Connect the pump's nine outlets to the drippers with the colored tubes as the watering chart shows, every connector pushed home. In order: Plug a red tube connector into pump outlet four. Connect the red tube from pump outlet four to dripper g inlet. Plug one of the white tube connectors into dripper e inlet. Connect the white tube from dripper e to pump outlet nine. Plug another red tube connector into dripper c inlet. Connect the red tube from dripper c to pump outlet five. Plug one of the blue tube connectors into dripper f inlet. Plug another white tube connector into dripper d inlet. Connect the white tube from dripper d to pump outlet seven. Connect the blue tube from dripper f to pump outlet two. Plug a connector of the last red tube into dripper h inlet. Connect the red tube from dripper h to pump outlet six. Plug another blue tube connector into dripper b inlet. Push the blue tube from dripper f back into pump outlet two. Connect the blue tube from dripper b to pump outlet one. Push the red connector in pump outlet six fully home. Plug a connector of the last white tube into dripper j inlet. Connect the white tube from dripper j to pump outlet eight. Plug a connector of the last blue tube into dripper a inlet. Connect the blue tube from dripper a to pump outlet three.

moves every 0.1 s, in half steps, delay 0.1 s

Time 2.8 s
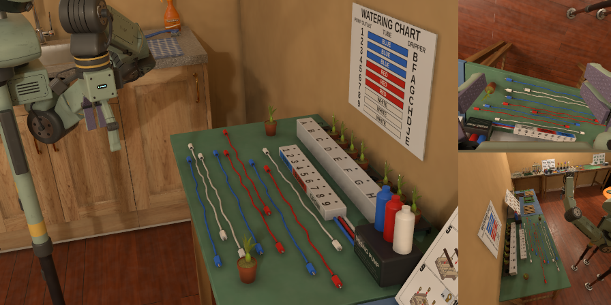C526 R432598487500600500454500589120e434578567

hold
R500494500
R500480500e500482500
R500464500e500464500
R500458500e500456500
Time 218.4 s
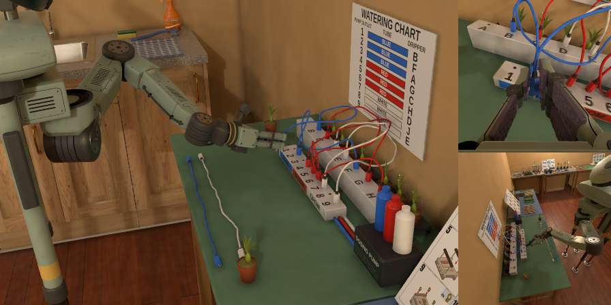C526 R524651587585536538546486412011e412596622

R513502556525518477500
R518504544523520478500
R526508532518518483500
R536510524513512486500
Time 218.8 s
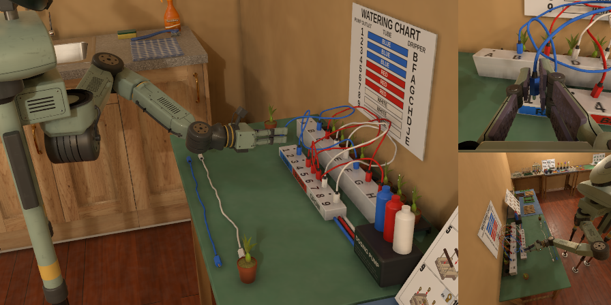C526 R527652600594514530531497405011e401605626

R542512517508506491500
R539514510
R524508505
R508502502
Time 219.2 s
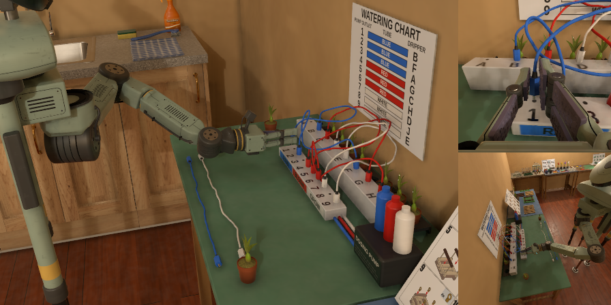C526 R536654603596507526526500403011e403613626

hold
hold
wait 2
R507504504
R513510505
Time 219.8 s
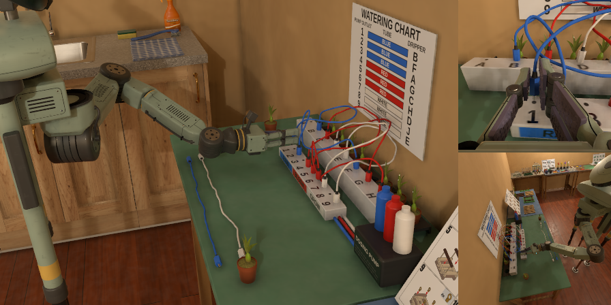C526 R536654603596508526526500404011e404613626

R510512502
R502512500
R498512500
R498514500
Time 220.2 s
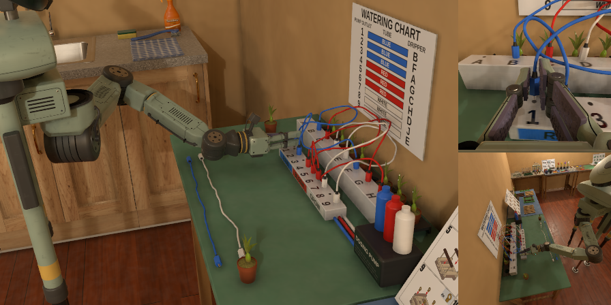C526 R538657604596508526526500404011e406615626

hold
hold
R500502500
hold
hold
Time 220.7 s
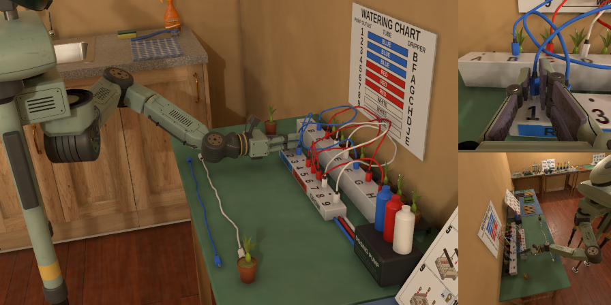C526 R538658604596507526526500404011e406617626

R496502499
R490504498
R486504497e489494502
R484506497e492492500
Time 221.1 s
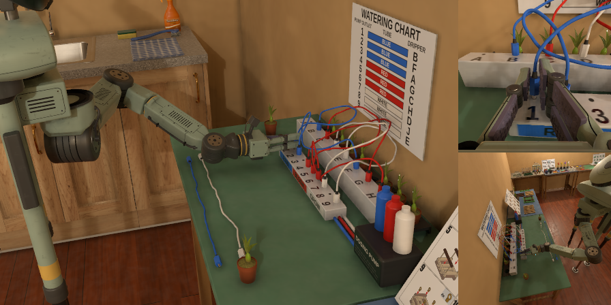C526 R537658603596506526526500404011e406618626

Re494490501
hold
hold
hold
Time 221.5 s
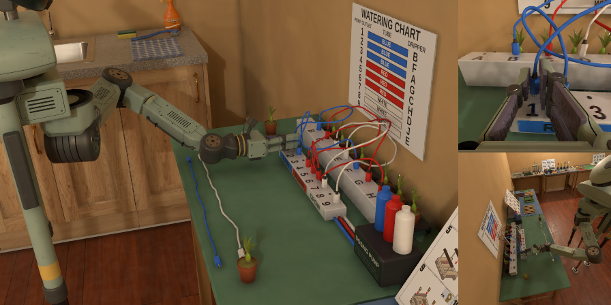C526 R536658603596506526526500404011e405617626

hold
R498512500
R500518500
R500526500
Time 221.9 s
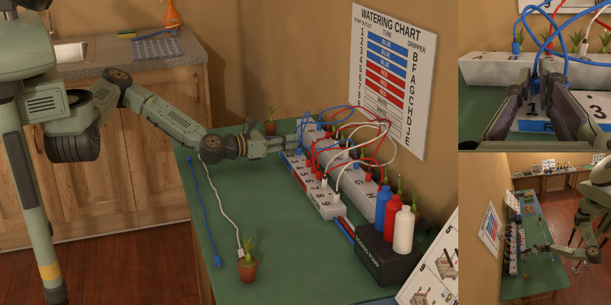C526 R536659603596506526526500404011e405617626

R500530500
R500526500
hold
hold
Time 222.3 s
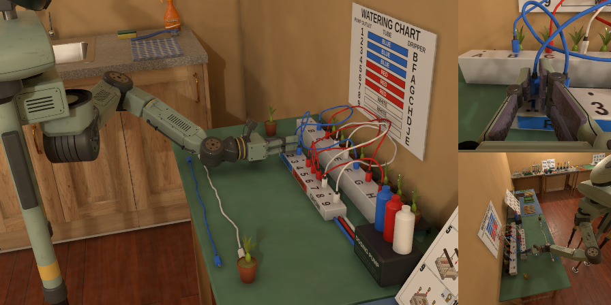C526 R536660603596505527527501404011e405620626

R502510500
R502496500
R500494500
R500494500
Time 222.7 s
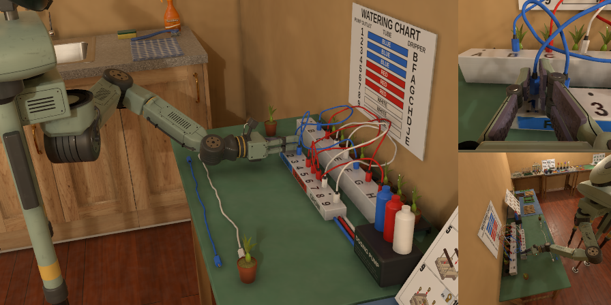C526 R536660603596508526526500404011e405618626

hold
hold
R500498500500500498514
R500500500500500498512
hold
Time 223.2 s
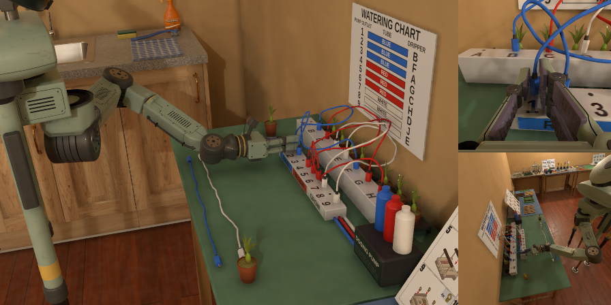C526 R536659603596507526526500404014e405617626

R496502499
R480494496
R461486490500502502500
R449482479497504505500
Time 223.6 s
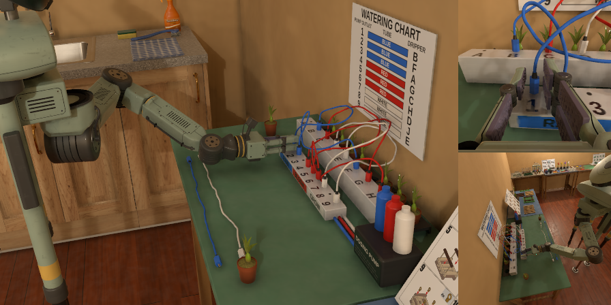C526 R535659603596507526526500404023e404617626

R446480467496504511500
R462486437494508521500
R486492409492510529500e542402482
R509498394492506527500e587412475
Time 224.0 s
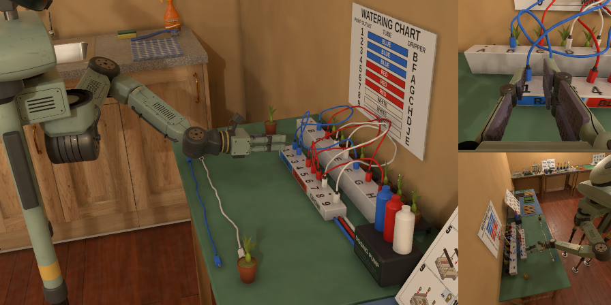C526 R524655595596517522523499403023e397606626

R522504390496500522500
R526508391500496510500
R523510397503494496500
R521510406505498485500
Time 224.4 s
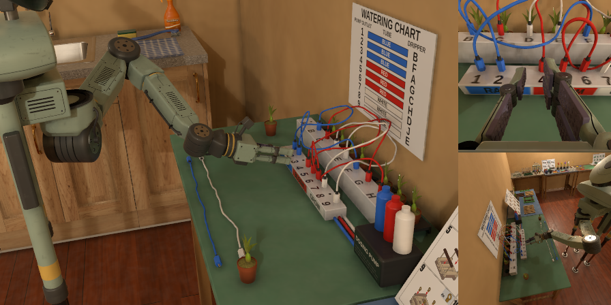C526 R528656572593531520522499402023e419594620

R523508419507502477500
R530508443506502473500
R532510462505502475500
R522508480503502484500
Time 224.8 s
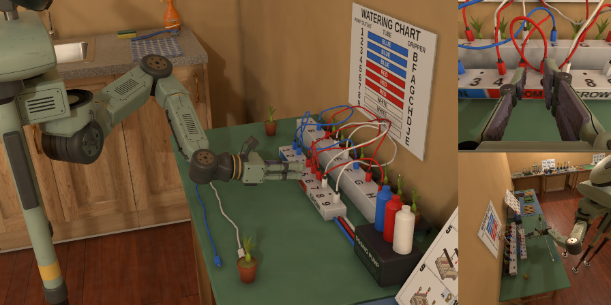C526 R533658555596516522522500402023e440608615

hold
hold
hold
R518506504
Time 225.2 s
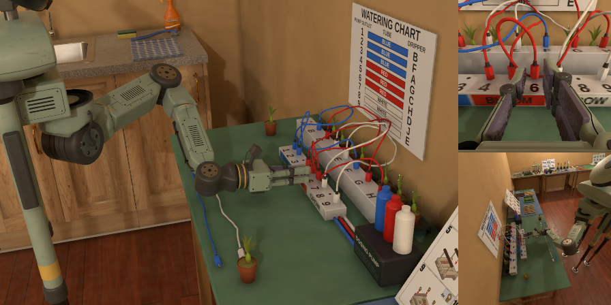C526 R536658552597509521521500402023e444613614

R533508507e512502492
R537508508e514498491
R533506507
R529502506
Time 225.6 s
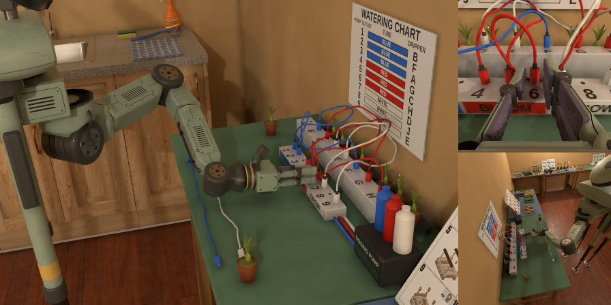C526 R542660553597509521521500402023e446613612

R527500506
R524500505
R520500504
R512500502
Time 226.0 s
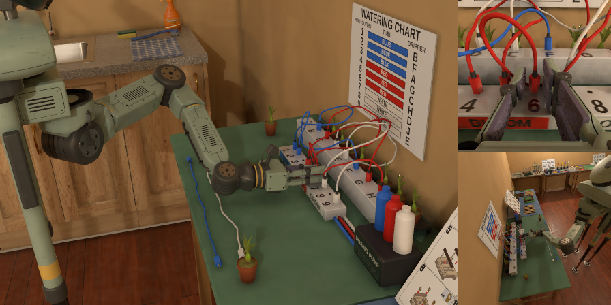C526 R548660555597509521521500402023e448613611

hold
hold
hold
R500498500
R498496500500500498490
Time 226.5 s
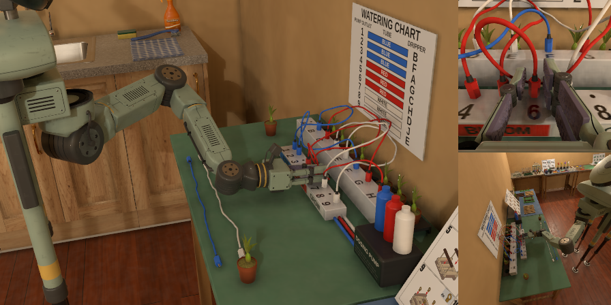C526 R549660555597509521521500402023e448613611

R498496500500500498490
R500498500500500500490
R502500500500500500480
R500500500
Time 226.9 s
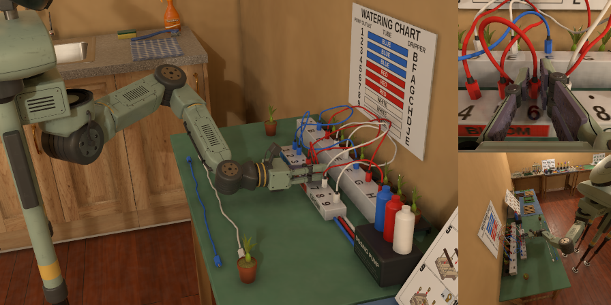C526 R549659555597509521521500402014e448613611

hold
hold
hold
hold
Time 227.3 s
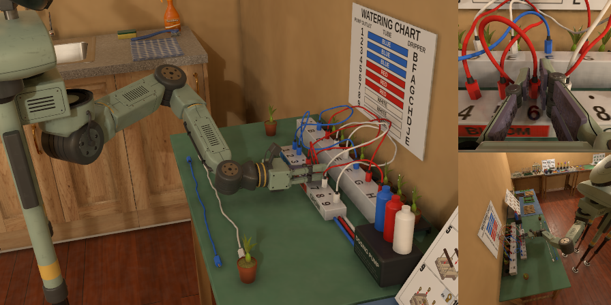C526 R549659555597508521521500402012e448613611

hold
R500506500
R500512500
R500520500
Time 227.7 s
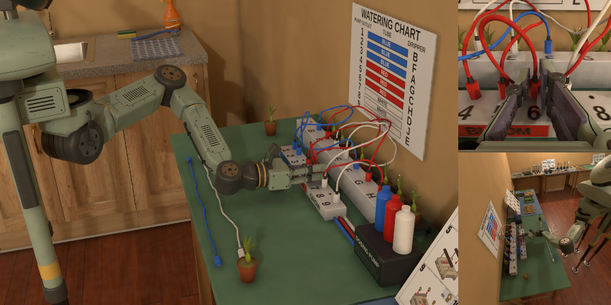C526 R549659555598508521521500402012e448613611

R500528500
R500526500
hold
hold
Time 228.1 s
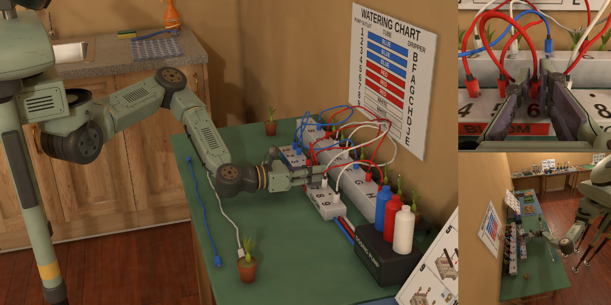C526 R549660555598506521521500402012e448615611

R502510500
R502498500
R500494500
R500494500
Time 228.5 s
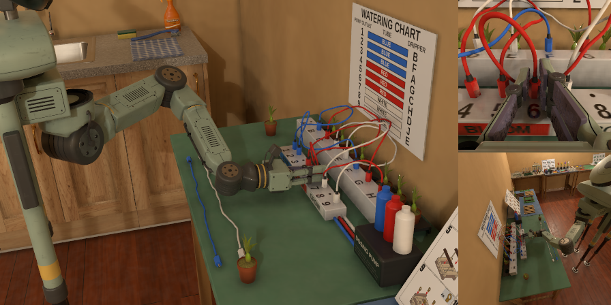C526 R549660555597509521521500402012e448614611

hold
hold
R500496500500500500514
R500500500500500500511
hold
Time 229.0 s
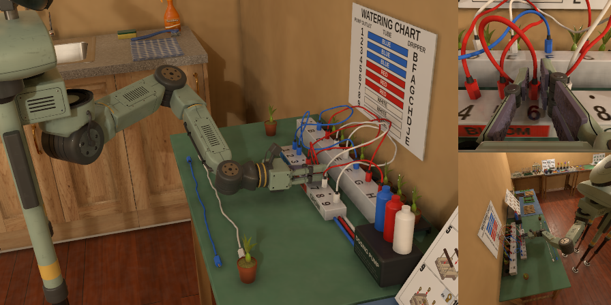C526 R549660555597509521521500402017e448614611

R496504499
R480496496
R463488492
R447484489e483480511
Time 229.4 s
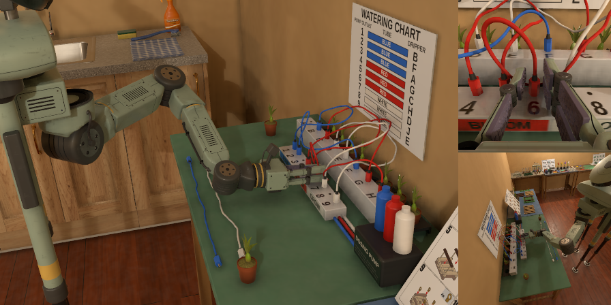C526 R546659554597509521521500402023e447613612

R441486488497500504500
R453488492487498514500
R470486498478494520500
R480486500475492523500
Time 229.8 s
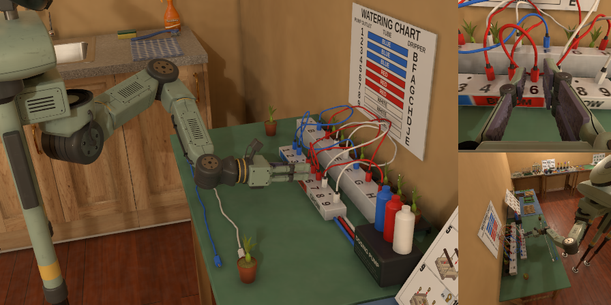C526 R536657552597514521521497402023e442609614

R484486501474492525500
R485484501474490525500
R485484501474488525500
R486486499477488524500
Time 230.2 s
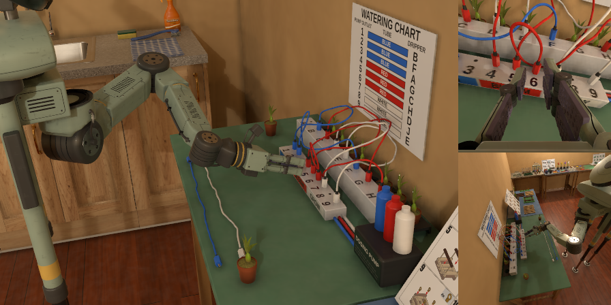C526 R532653552590538522531481407023e438604616

R487484495477486524500
R486484491477484524500
R485486485477482524500
R480486476479480524500e526484483
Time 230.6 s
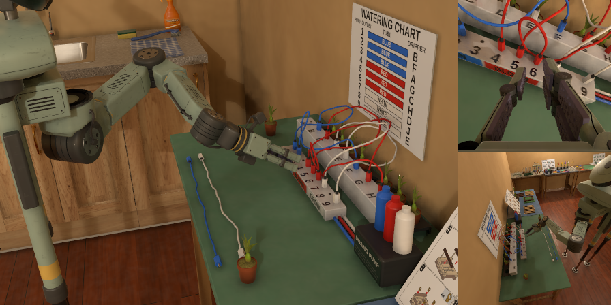C526 R528649551579557523545472415023e437600616

R478486469479480522500e528482481
R473486460479480522500
R471488453479478522500
R466492446480478520500
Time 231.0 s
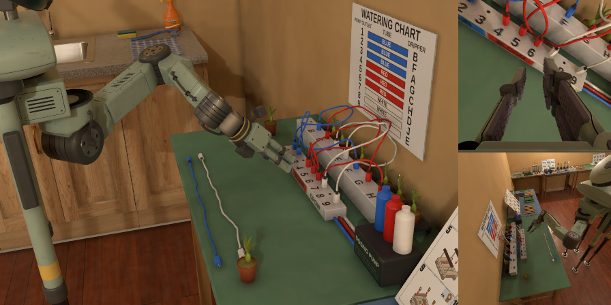C526 R523646544564573523562468428023e443597611

R465492440480478520500
R463494433482478521500
R462498427482476521500e555494452
R461500423480476520500e553498448
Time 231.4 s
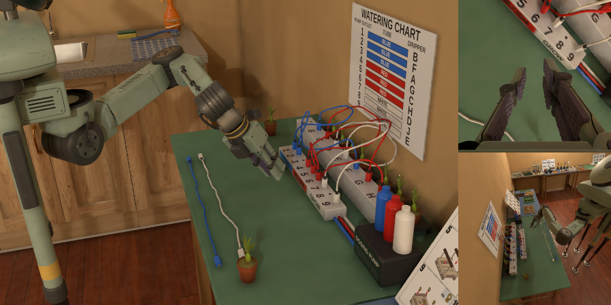C526 R515645530549585521577469445023e454597604

R461502421480476520500e552502447
R463504421480476518500e548504446
R463506421482476519500e543502448
R463510421480476520500e533486448
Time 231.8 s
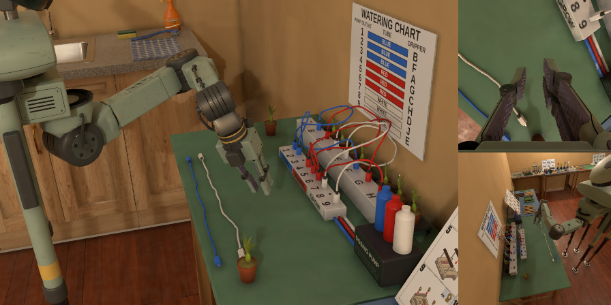C526 R508645515535592516589473462023e465597593

R466510424480474520500e525482456
R471512431480474518500e524498460
R472514435480476518500
R477516442480476518500
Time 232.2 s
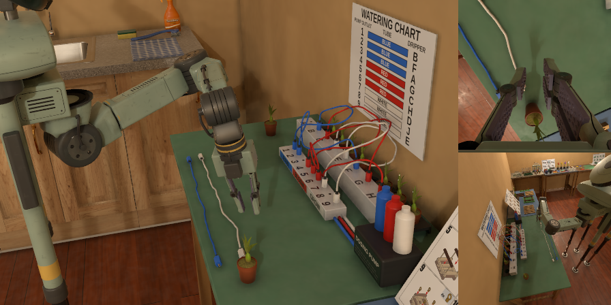C526 R500648496517598506598484486023e471595582

R482518449480476518500
R485520462480476518500
R489520471480476516500
R495512487488484510500
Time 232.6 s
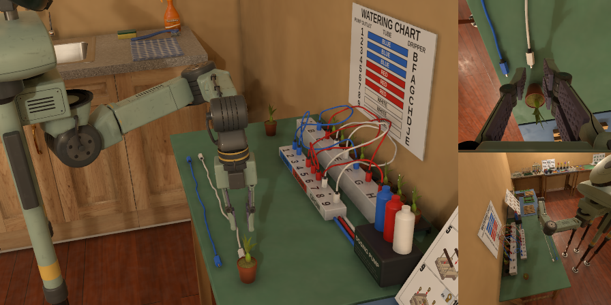C526 R496652487503600493600497506023e475602578

R499504496
hold
hold
R498524510504500501500
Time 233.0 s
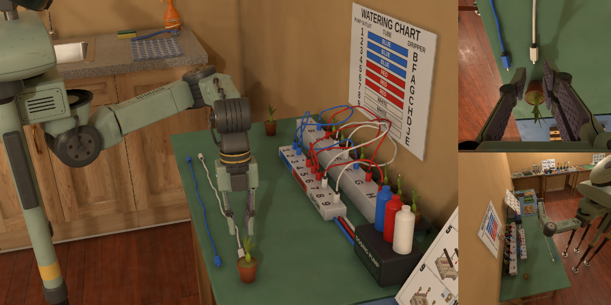C526 R496653485501599490599500511023e476605579

R496548518508498502500e499508504
R498554520510498502500
R499546516508498500500
R498540510
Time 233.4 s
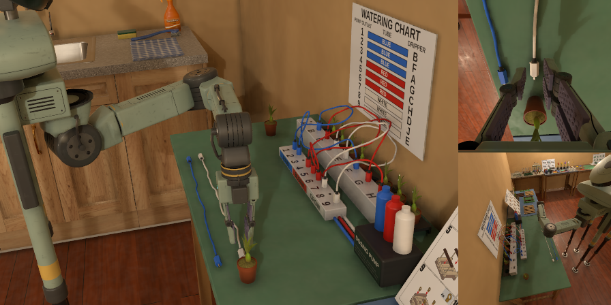C526 R495662489500600495599500512023e476606580

R497536504502500500500
R500530500
R500524500
R500514500
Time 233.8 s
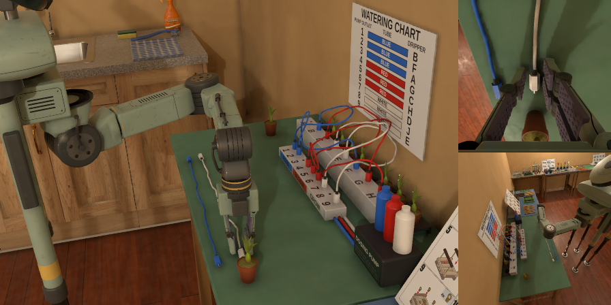C526 R495669489500600497599500512023e476610580

hold
hold
R500506500500500500476
hold
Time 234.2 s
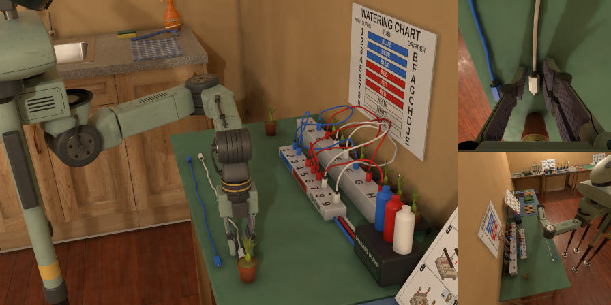C526 R495670489501600497599500512023e476611580

hold
hold
hold
hold
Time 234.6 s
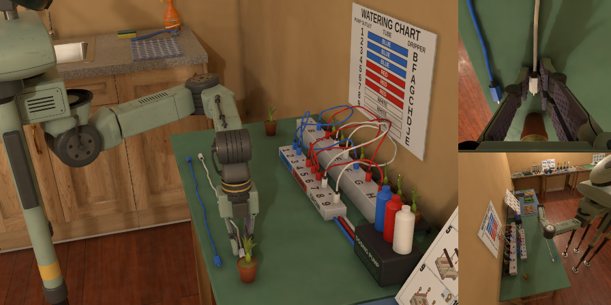C526 R495670489501600497599499512014e476610580

hold
hold
hold
hold
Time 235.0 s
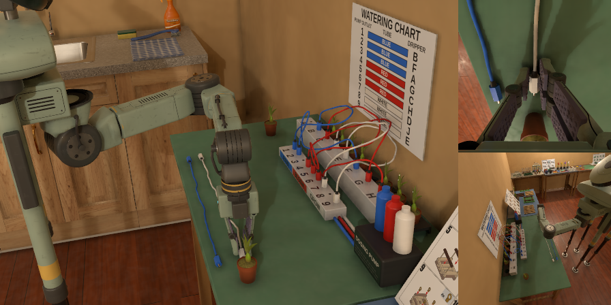C526 R495670489501600497599499512013e476611580

R502484502505510497500e498476498
R509462508510522490500e500462488
R520448514515528485500e498452491
R527448520516530483500
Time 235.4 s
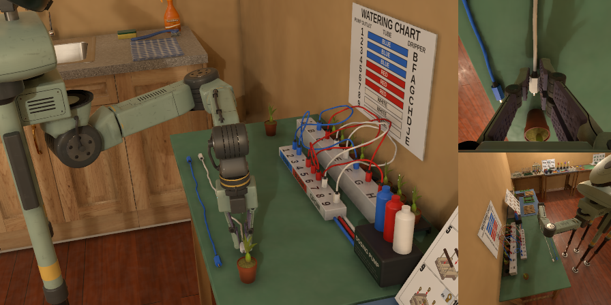C526 R496664491506600502600494501013e476606579

R536452524516530483500
R543454527516530483500
R547460532516530481500
R549464532516532481500
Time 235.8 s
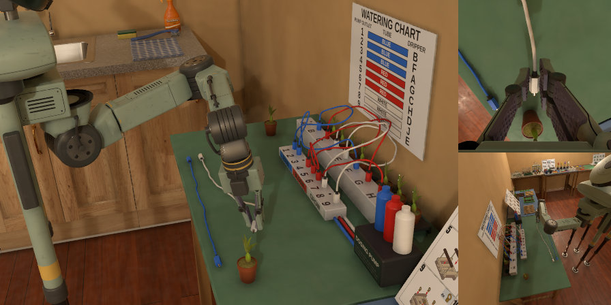C526 R505654496520597510596482477013e475598578

R551468531516530481500e483470513
R553470531517530479500e480470516
R553474531515530478500e480476518
R553480531515530478500
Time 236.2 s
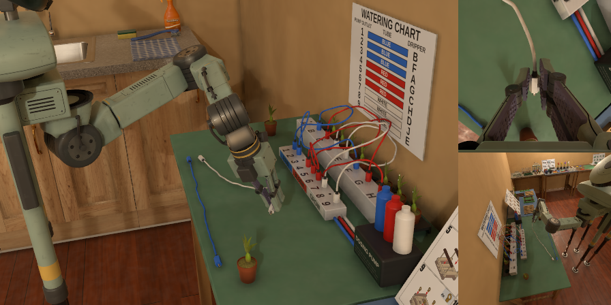C526 R516647503537592515585473454013e471592581

R551484529515528478500
R550486524515528477500
R547488522517528477500
R543492517517526477500e496526522
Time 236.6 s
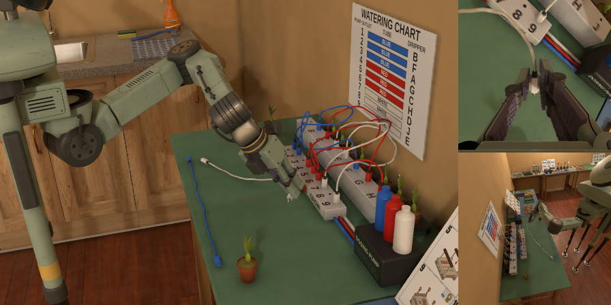C526 R527644509554583515568468434013e467590586

R544494515517526475500
R540498512515526475500
R535498507515526475500
R530498502517524475500
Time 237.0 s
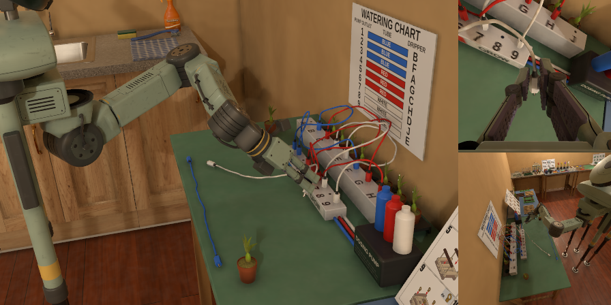C526 R535643512569571513550467420013e465593590

R526502495518522473500
R522502492518520473500
R519502488518520471500
R516502483518520471500
